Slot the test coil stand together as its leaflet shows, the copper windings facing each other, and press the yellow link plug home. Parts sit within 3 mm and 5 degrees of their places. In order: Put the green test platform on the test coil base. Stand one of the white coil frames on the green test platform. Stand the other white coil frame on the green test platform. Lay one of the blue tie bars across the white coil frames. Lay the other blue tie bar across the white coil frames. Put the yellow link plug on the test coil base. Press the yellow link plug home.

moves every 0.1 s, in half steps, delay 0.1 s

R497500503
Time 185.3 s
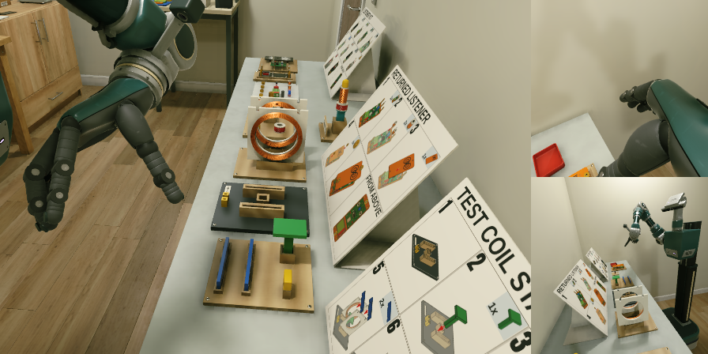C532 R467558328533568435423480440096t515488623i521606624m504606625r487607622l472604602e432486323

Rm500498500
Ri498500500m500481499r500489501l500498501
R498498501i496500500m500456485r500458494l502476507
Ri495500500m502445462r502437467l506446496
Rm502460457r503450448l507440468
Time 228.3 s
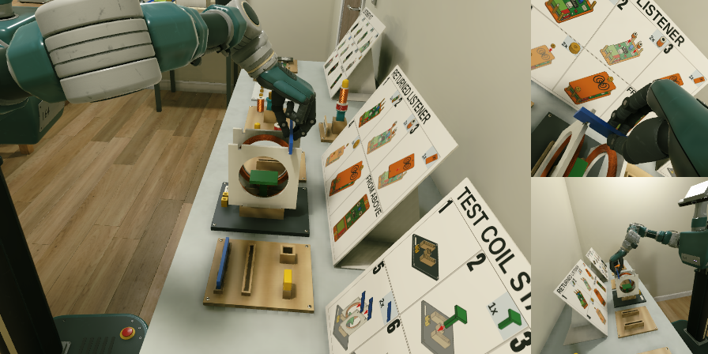C532 R518584427504600498600496495001t515539624i524555625m506554625r490543556l478542551e459528352

R497516503
R498518501
R498516501
hold
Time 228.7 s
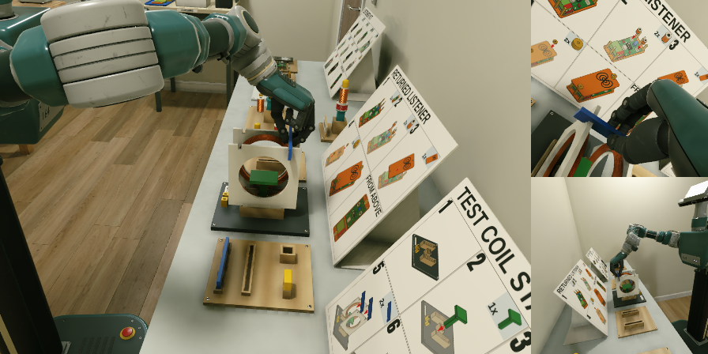C532 R518588427504600498600496495001t515539624i524555625m506554625r490543556l478542551e460529352

R497504503
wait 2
R498502501t501513496i498493498m500493497
Rt500504499i499498499m500498499
R497500503t500499500i500501500m500501500
Rt500499500
Rt500499500i500502500m500502500
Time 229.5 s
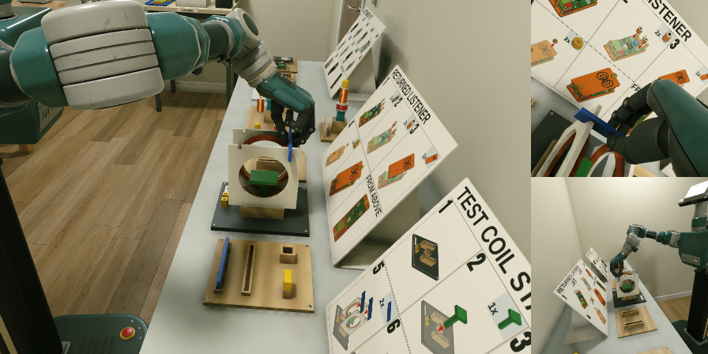C532 R518588427504600498600496495003t515537625i523555626m506555625r490543556l478542551e460530352

Rt500498500i500502500m500502500
Rt500495500i500506500m500506500r500499502l500499501
R498494501t500489500i500511500m500511500r500497503l501498504
R498474501t500490500i500511500m500511500r500499506l500499503
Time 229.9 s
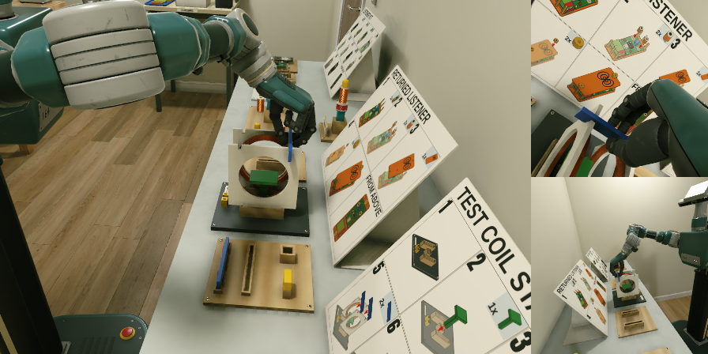C532 R517588427504600498600496495012t515533625i524560626m506560625r490542557l478542552e460530352

R494456495i500507500r500499504l501498505
R477454471500500494500l500500503
R459468445500500485500r500500502l500500503
R443492419497500468500r500500502l500500502
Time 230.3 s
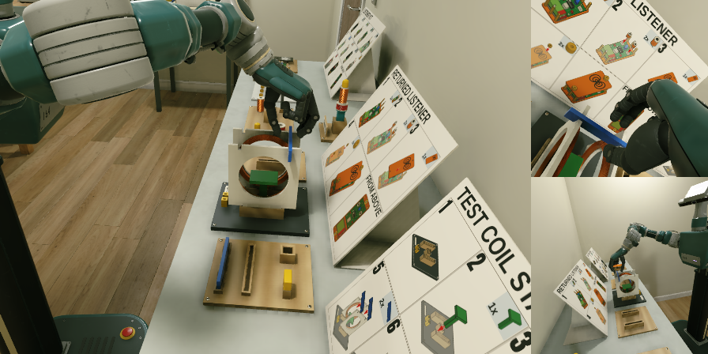C532 R515581423507600498600493495029t515525625i524569626m506569625r490540562l478540557e458527349

R434518407498502457500r500500502
R432536407500502463500r500500502
R437548412500500479500r500500502l501500501e418550411
R445560418501500502500r500500502e418550426
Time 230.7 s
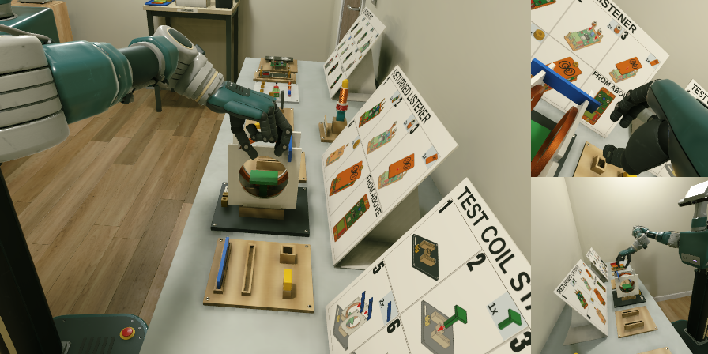C532 R503585404531595497595469495030t515525625i524569626m506569625r490540564l478540558e444533330

R451568423502502522500l500499501
R456576427503502539500
R462584432502500543500
R467590443502500535500
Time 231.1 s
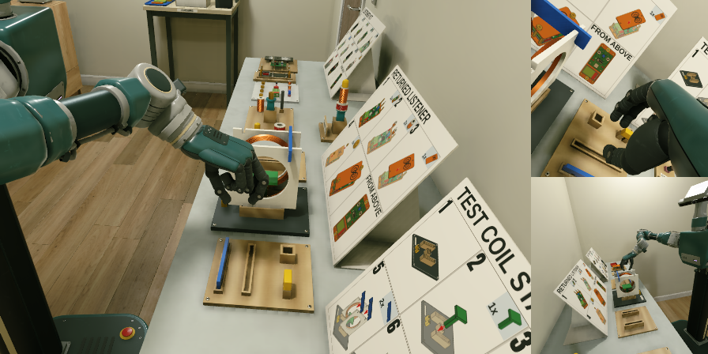C532 R492600388515599499599485494030t515525625i524569626m506569625r490540566l478539560e428543317

R473592456500500523500
R482580474499500513500
R491560490
R496532499
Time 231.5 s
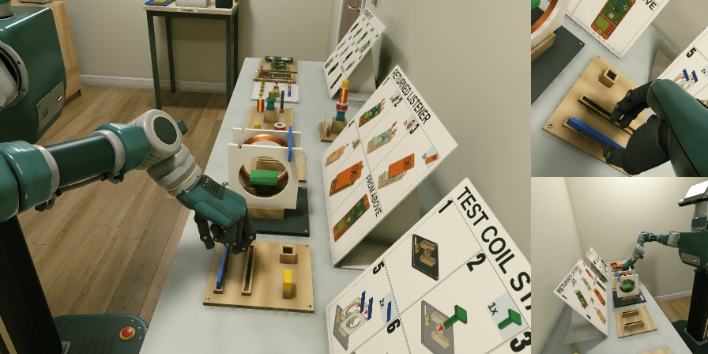C532 R487617380500600500600500494030t515525625i524569626m506569625r490540566l478539560e421550313

hold
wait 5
R499498502
hold
hold
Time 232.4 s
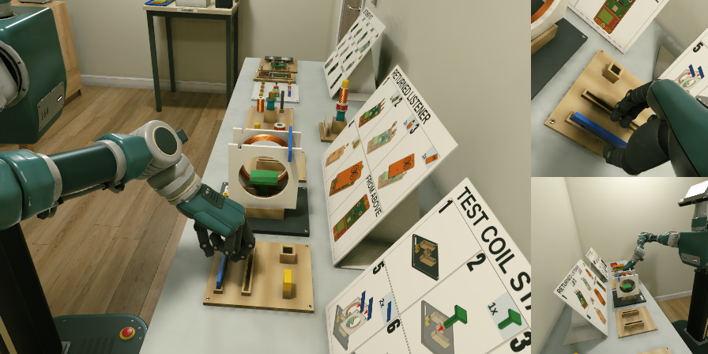C532 R487620380500600500600500494030t515525625i524569626m506569625r490540566l478539560e421551313

R499508502t500506500i500494500m500495500
R499516502499502498500
R499520502t500506500i500494500m500495500e504498501
R497518503t500505500i500494500m500495500
R499510502t500505500i500494500m500495500
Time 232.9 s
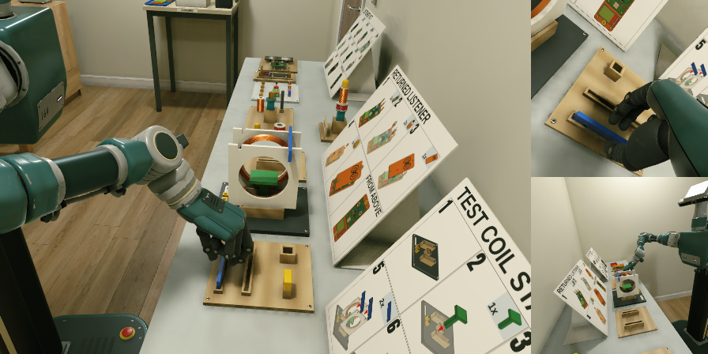C532 R487623380500600500600500493019t515530625i524563626m506564625r490540566l478539560e422551313

R497508503t500505500i500494500m500495500
Rt500505500i500494500m500494500
Rt500505500i500494500m500495500
Rt500506500i500494500m500494500
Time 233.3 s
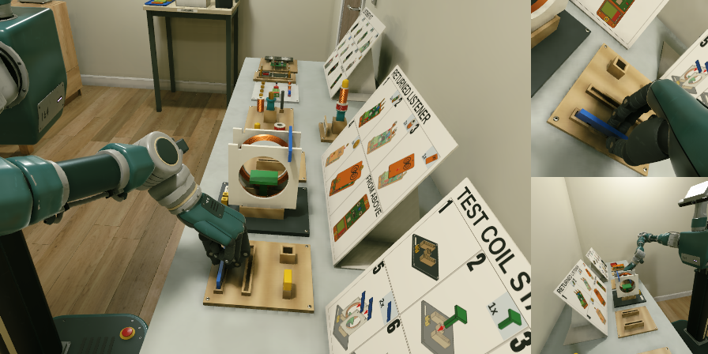C532 R487625380500600499600500493006t515536625i524556626m506558626r490540566l478539560e423551314

Rt500504498i499496498m500498498
Rt501511496i498494497m500495497r500500498l501501498
Rt502517493i497491496m500493495r500500497
Rt502518493i498490496r500500497l501501497
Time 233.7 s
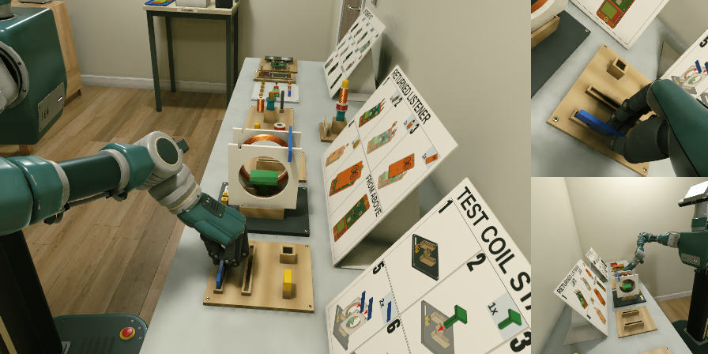C532 R487625380500600499600500493002t515538625i524555626m506555625r490540565l478539559e423551314

Rm500493497r500500497
R499494502i498489496m499493497r500500497l500500498
R499476502r500500497l500500498
R499452502r500500497l500500498
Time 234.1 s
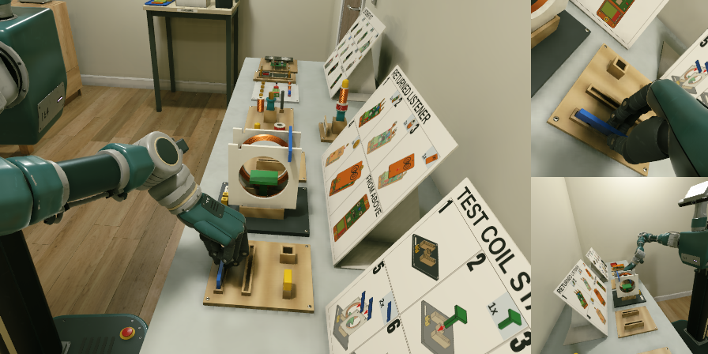C532 R487625380500600499600500493001t515539624i525554626m507555625r490540561l479540556e423551313

R498424507
R500406515r500501497l500501498
R501398525
R502398535e515458510
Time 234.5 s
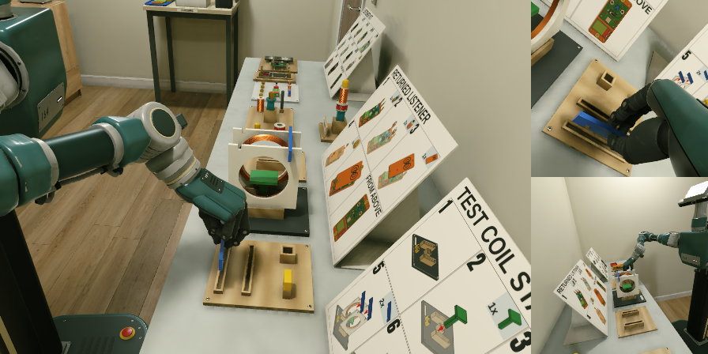C532 R487611381501600500600499493001t515539624i525553626m506555625r490540558l479540554e421548313

R503400547r499501499l500501498e531448522
R504404557e540442530
R505414569e550438542
R508422577t503517494r500502499
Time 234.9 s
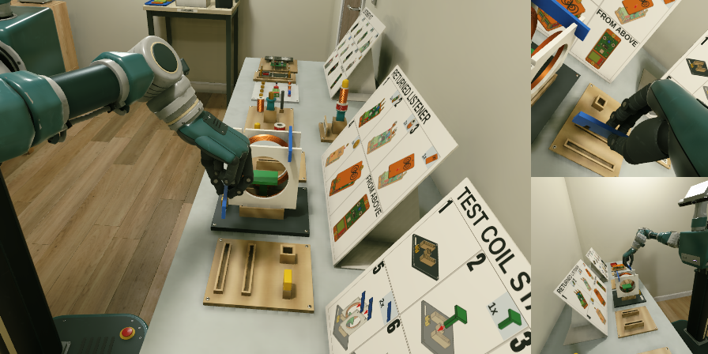C532 R488590390501600500600499493001t515539624i525553626m506555625r490541557l478542551e427538317

R508434587
R509446595
R508464602
R510480605e562456586
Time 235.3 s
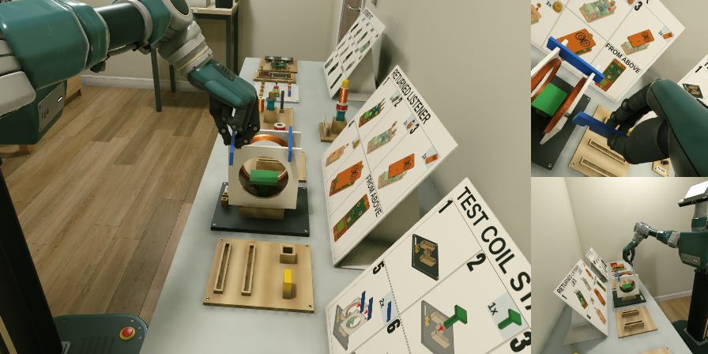C532 R491577407501600500600499493001t515538624i525553626m506555625r490543556l478542551e440525330

R509504595e555470582
R507522581e547486570
R502536549e533504543
R500536521
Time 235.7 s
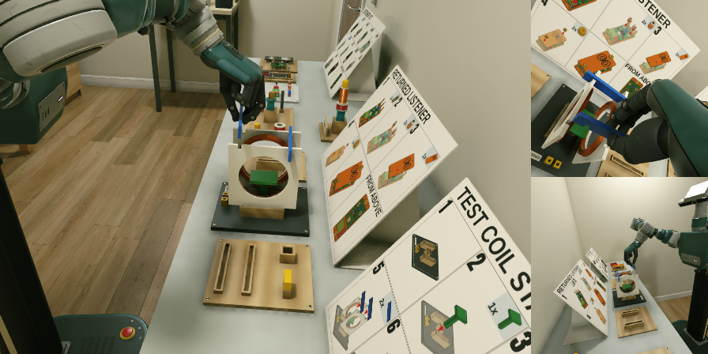C532 R493576426500600499600500493001t515538624i525553626m506555625r490543556l478542551e452518347

R497524503
R496510501
hold
hold
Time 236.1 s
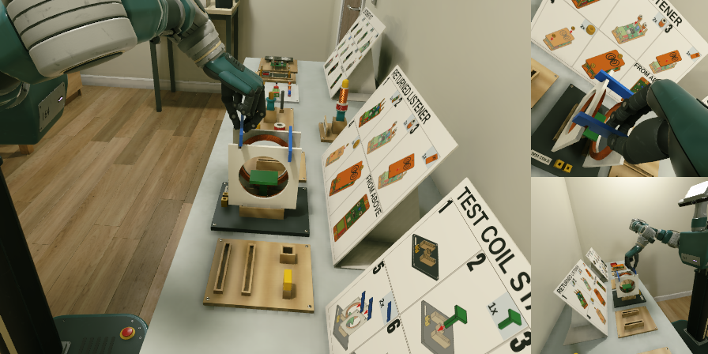C532 R493581429501600500600499493001t515538624i525553626m506555625r490543556l478542551e454519350

hold
hold
R500500500499504498500
R501502502501510496500t504518494
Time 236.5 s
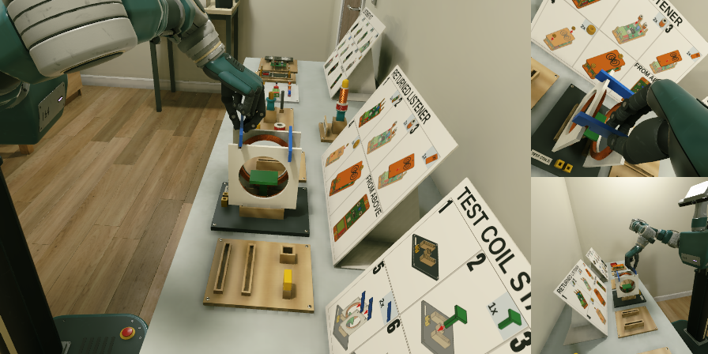C532 R493581429501600500600499493001t515538624i525553626m506555625r490543556l478542551e454519350

R499504502501512496500
R497506503499508496500i496489495
R496508501499504498500
R499508502
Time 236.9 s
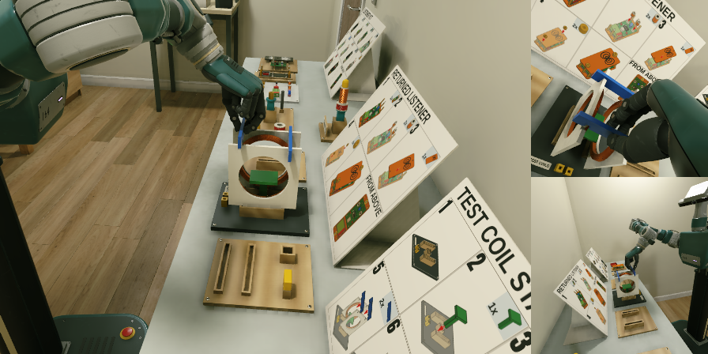C532 R494582429503600500599497486001t515539625i524554626m506555625r490543556l478542551e455519352

R499510502
R499512502
R497514503
R497516503
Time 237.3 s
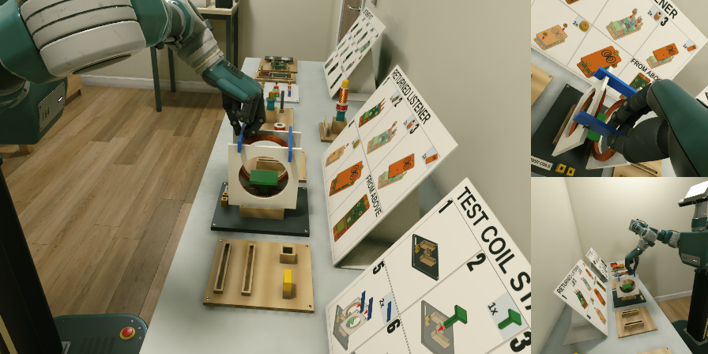C532 R494585429503600500599497486001t515539625i523554626m506555625r490543556l478542551e456520352

R496516501
R498518501
R498516501
hold
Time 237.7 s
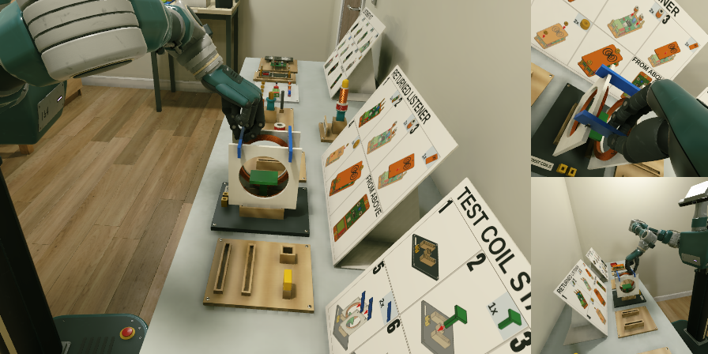C532 R494587429504600500599496486001t514539625i523553625m506555625r490543556l478542551e457521352

hold
R497508503
R497500503
R497496503
R496492501
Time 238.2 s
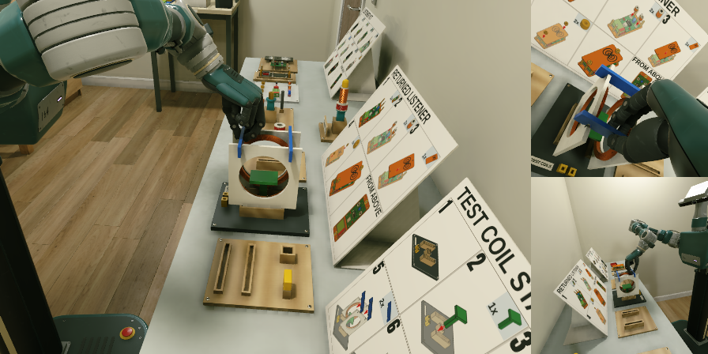C532 R494586429504600500599496486001t514539625i523554625m506555625r490543556l478542551e457521352

R496492501
hold
hold
hold
R497496503498500501500
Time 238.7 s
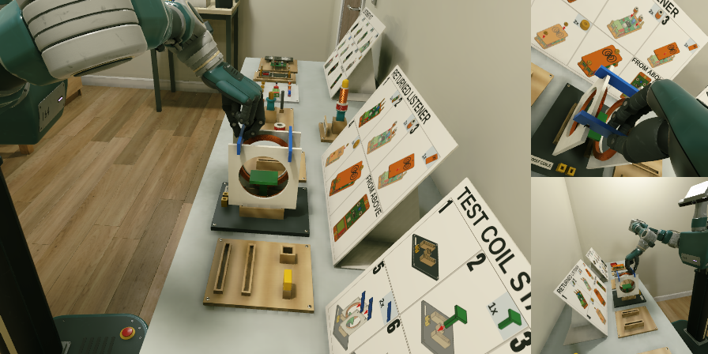C532 R494585429503600500599497486001t515539625i523554626m506555625r490543556l478542551e456521352

R497496503494498502500t504518493i498490496
R497496505
R497498505496498501500
R499502502
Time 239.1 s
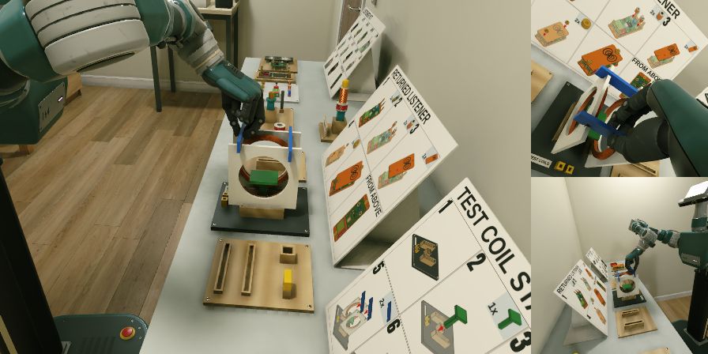C532 R494585429502600497599497487001t515539625i523554626m506555625r490543556l478542551e456520353

R498506501
R498510501
R499512502
R499514502
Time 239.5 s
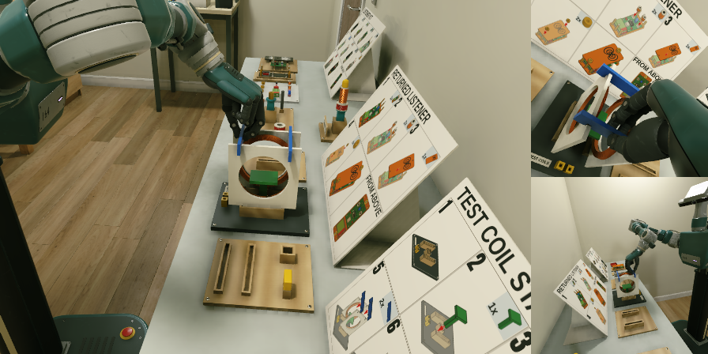C532 R494586429502600497599497487001t515539625i523554626m506555625r490543556l478542551e457520353

R499514502
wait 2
R498502501
hold
Rt503514495i499492497m500495498
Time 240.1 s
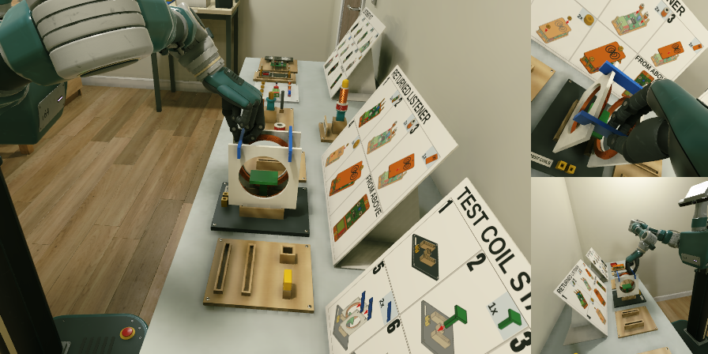C532 R494588429502600497599497487001t515539625i523554626m506555625r490543556l478542551e458522354

Rt501505498i500497499m500498499
R499500502t500499500i500501500m500501500
Rt500499500
Rt500499500i500502500m500502500
R496498501t500498500i500503500m500503500
Rt500495500i499507500m500506500r500499501l500499501
Rt501492500i499509500m500508500r500499502
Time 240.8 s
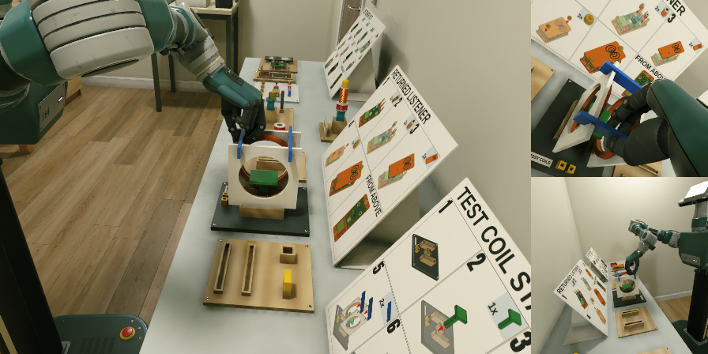C532 R494588429502600497599497487006t514536625i524556626m506558625r490543556l478542551e458522354

R499496502i500507500m500506500r500498506l501498505
R499484502r500499504l501499503
R497472503t500499500r500499507l501499506
R496460501r500499505e486478496
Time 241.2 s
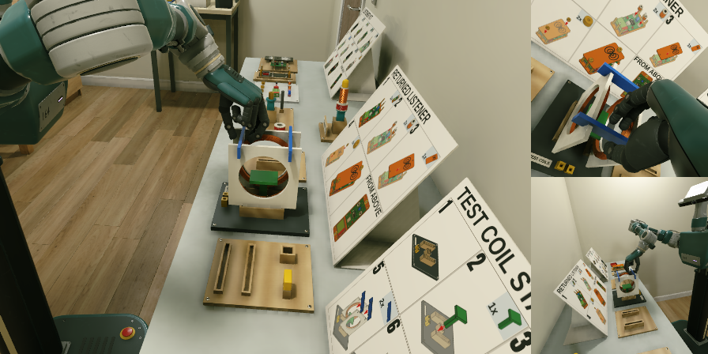C532 R494586429502600497599497487022t515528625i524565626m506565625r490541561l479540555e457521353

R498456501r500499503l500499504
R499460502r500500502
R497472503r500500501l500500501
hold
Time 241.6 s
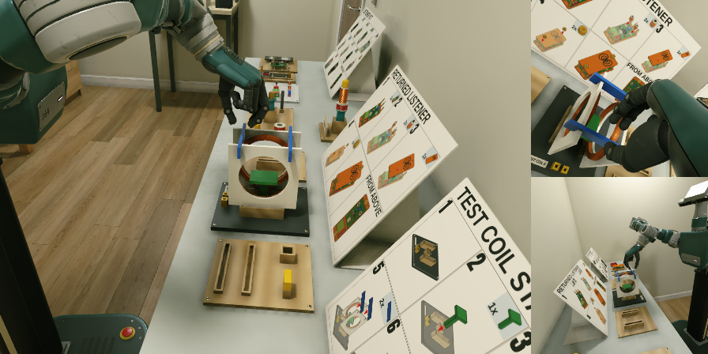C532 R494578429502600497599497487022t515528625i524565626m506565625r490540566l478539559e455517353

hold
R499498502
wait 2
Rt500496500i500506501m500497498
Rt500484502i498519503m499485486
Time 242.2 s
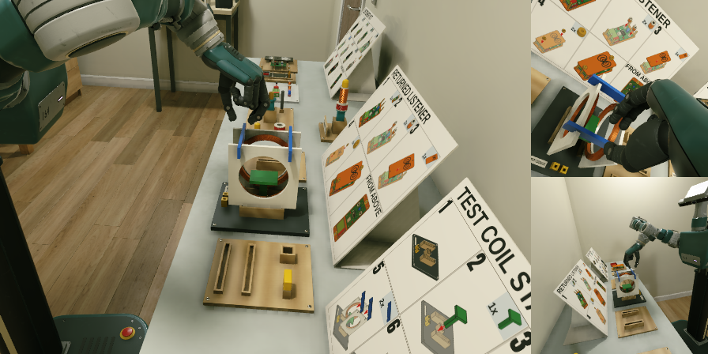C532 R494577429502600497599497487022t515528625i524565626m506565625r490540566l479539560e454516353

Rt500470501i496530501m499477467
Rt501469499i493531497m500482460
Rt500476496i494521495m501494469
Ri496510497m501500485
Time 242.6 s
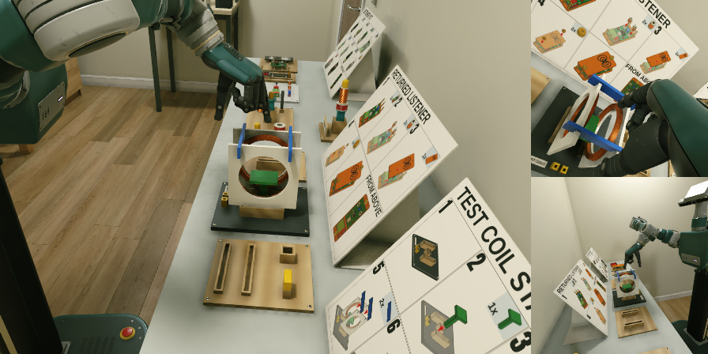C532 R494577429502600497599497487059t516497626i518600626m505542586r490540566l479539560e454516353

Rm501500495
Ri499502499m500501496
hold
Rt500506501i499494501
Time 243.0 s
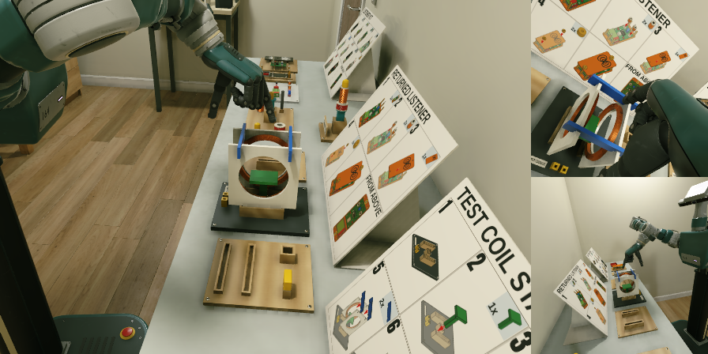C532 R494577429502600497599497487071t515488623i516605624m506543576r490540566l479539560e454516353

R499490496500510494500t500512502i500488502
R502478487501522487500t500516501i500484501
R507478465503538480500t500513500i500487500
R514492442505550476500t500510500i500489500
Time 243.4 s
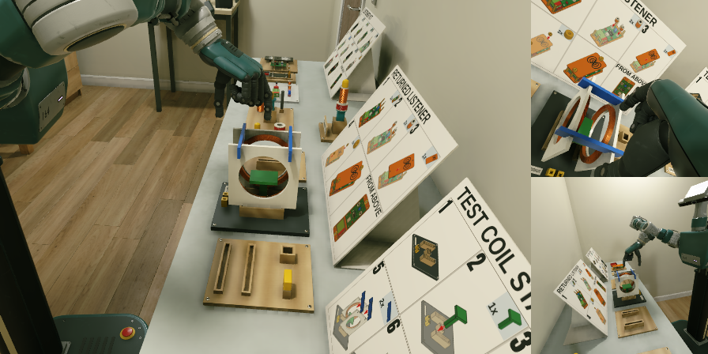C532 R494575428506600497598493480054t515500625i515593626m506544574r490540566l479539560e454515353

R522514419509558473500t500507500i500494500
R528528409511558472500t500507500i500494500
R527540405511556474500t500504500i500495500
R527546407514554475500t500503500e494534464
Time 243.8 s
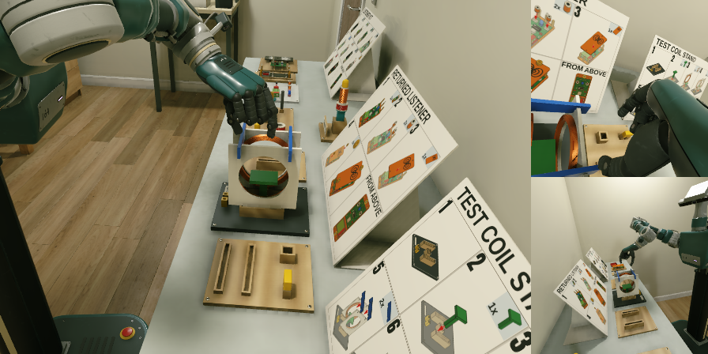C532 R499577412523597497581479445037t515511625i515582625m506544574r490540566l479539560e452517349

R526552409515550479500t500499500i500499500
R526554411517548480500t500505500i500494500m500500499r500500499l500500499
R525558414518548482500t500502500i500499500m501500500r499500500l501500500
R526560416520548482500t500506499i500495499m500500499r500500499
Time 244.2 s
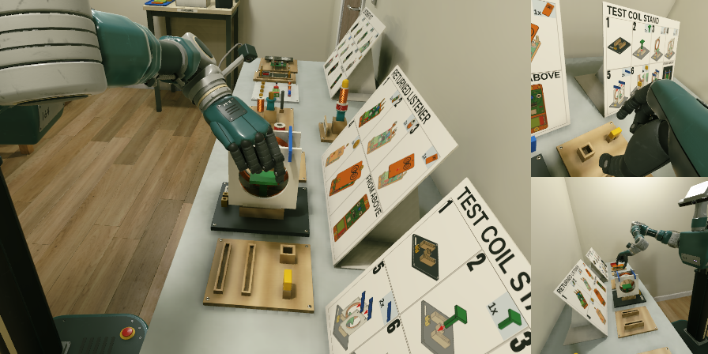C532 R506588390538592497548478415030t515515625i515576625m506544574r490540566l478539559e450525341

R524564418522546481500t500499500i500503500m500500501r500500501
R523570422522546483500t500499500
R520576432523546485500
R516580446525542486500i500501500
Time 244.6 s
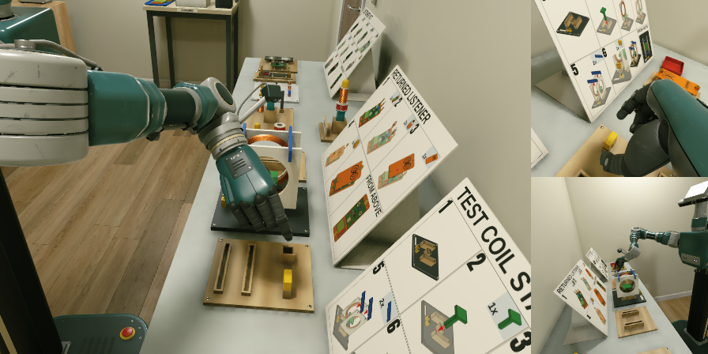C532 R512602373548588497515488402030t515516624i515578625m506544575r490540566l479539560e448536333

R509570466519532488500
R502556485512520492500e506528500
R499532498505510496500e508510506
hold
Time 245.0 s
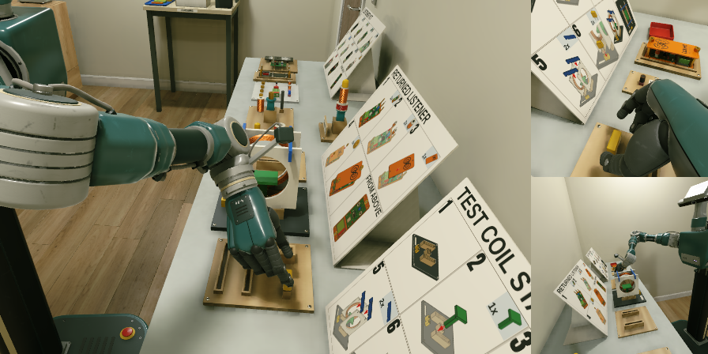C532 R514616367554584497495500400030t515516624i515578625m506544575r490540566l479539560e449545332

hold
hold
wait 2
R497508503t500505500i500496500
R497518503499502502500i500495500
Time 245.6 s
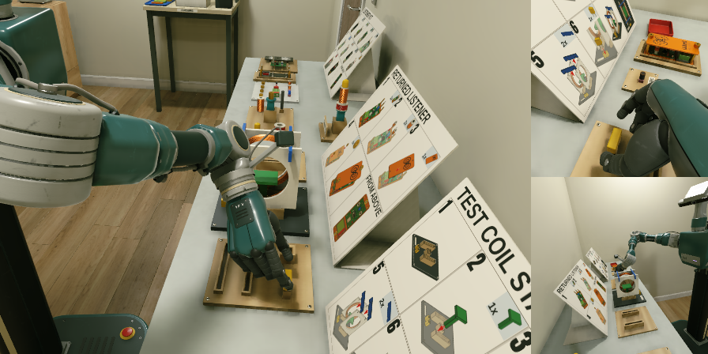C532 R514617367554584497494500400030t515516624i515578625m506544575r490540566l479539560e449545332

R499524502t500505500i500495500
R499520502t500504500i500495500
R498514501t500504500i500495500
R498506501t500504500i500495500
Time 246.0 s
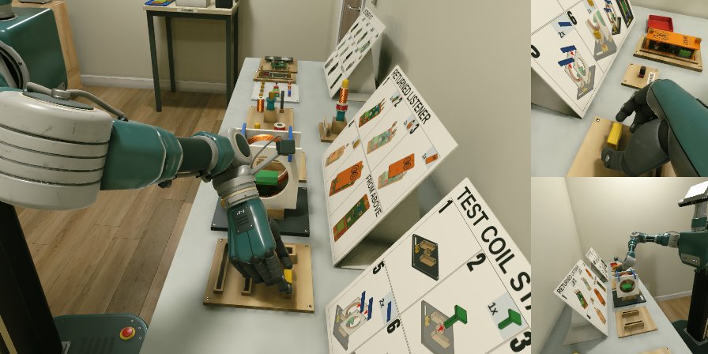C532 R514621367553585496493499400022t515521624i515573625m506544575r490540566l479539560e451547333

R499502502t500504500i500495500
Rt500504500i500495500
Rt500504500i500498500
Rt500503499i500496499m500500499r500500499
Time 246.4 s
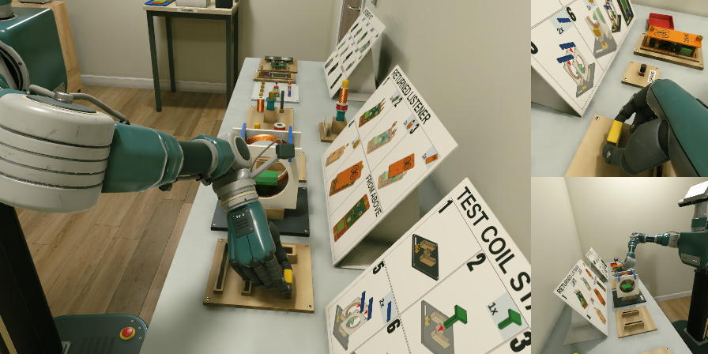C532 R514622367553585496493499400016t515525625i515568626m506544575r490540566l479539560e451547334

Rt500508498i501492498m500500497r500500497l500500498
Rt501512496i502487496l500500497
R498496501t501512497m500500497r500500497
R496478501t501513497i501487497m500500497r500500497l501500497
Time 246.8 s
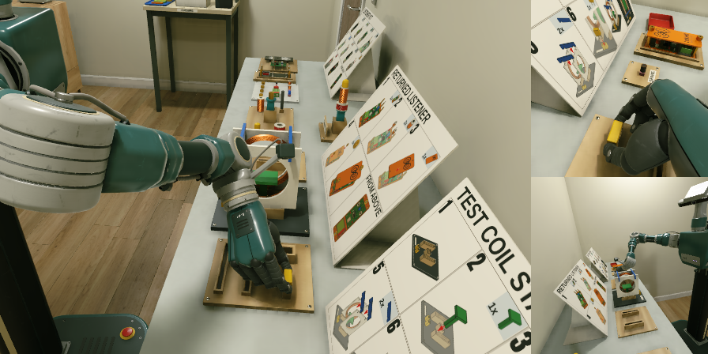C532 R514622367553585496493500400014t515526624i516566625m506544572r490540564l479539557e451547334

R495458504m500500497r500500497
R481454512m500500497r500500497l501501498
R461464524m500500497r500500497l500500498
R439472541
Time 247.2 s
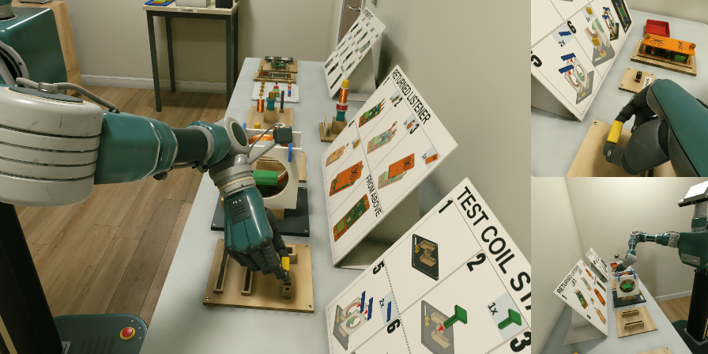C532 R512615368553585496493500400014t515527624i515566625m506544568r490540560l479540555e450545332

R422478556m500500497r500501497l500500498
R415482566
R413488573t501512497i502487496m500500497e535480542
R416490578m500501498r500501499l500501499e546456572
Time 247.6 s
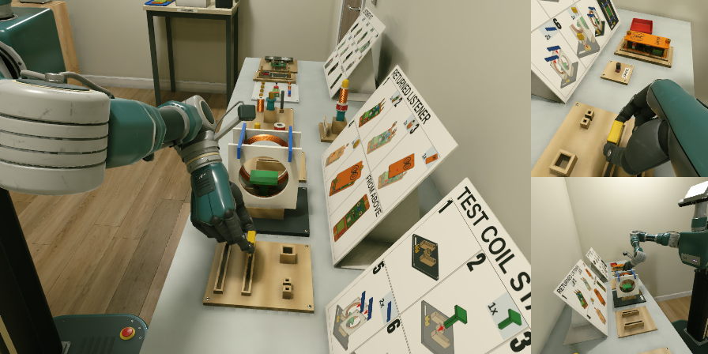C532 R496611379553585496493500400014t515527624i515566625m506544565r490541557l479540552e451543335

R422492583e552438593
R427494588e550432617
R435496594r499501499l500501499e545432635
R445498599499500502500e537446643
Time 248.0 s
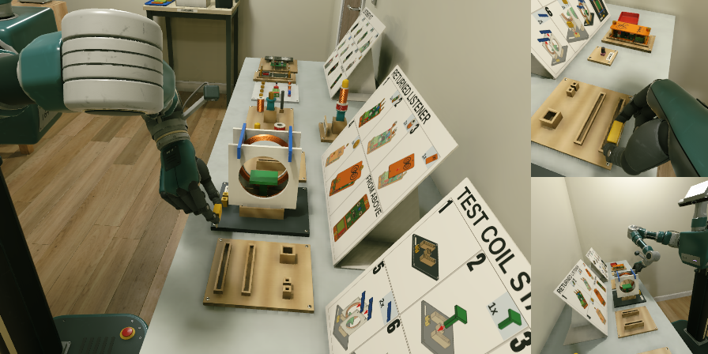C532 R481609396553585496493500400014t515526624i515566625m506545563r490541557l478541552e462532353

R460500605e526458647
R480504610e518480634
R498510609
R518518591
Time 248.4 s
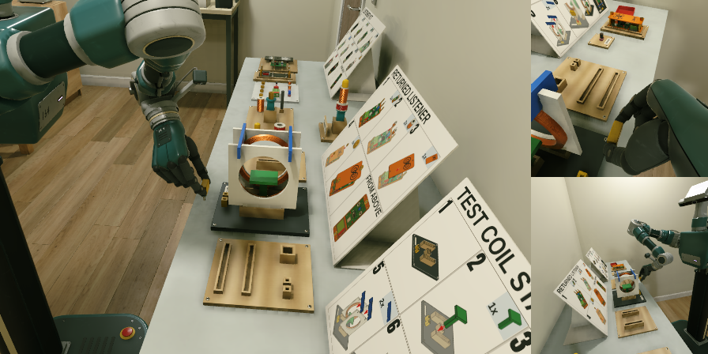C532 R475609415553585496493499400014t515526624i515566625m506545563r490542556l478541551e468524382

R531524566
R535524536
R529522515
R517514501
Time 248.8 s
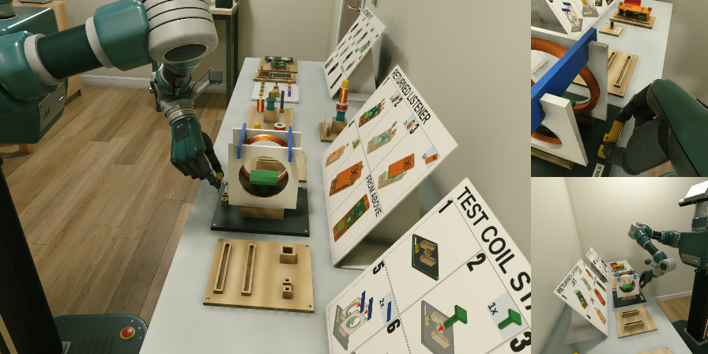C532 R482614429552585495493499400014t515526624i515566625m506545563r490542556l478541551e470529395

hold
hold
hold
R501500502502500501500
